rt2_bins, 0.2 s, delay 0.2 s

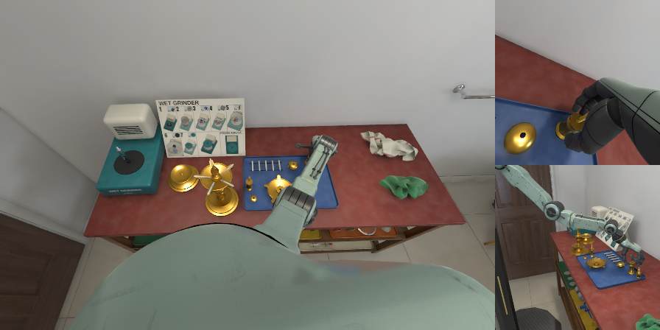R 538 -573 74, 0 0 -100, 70 -71 0, 46, tips 19 24 149, 31 89 150, 8 89 150, -13 48 80. Base. Head -23 57. Camera 95 -28 939, 50 -22 -84, -40 -92 0

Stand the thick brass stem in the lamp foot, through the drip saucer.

0 128 128 128 128 128 128 182 128 130 128 128 126 128 128 126 128 128 128 128 128 128 128 128 128
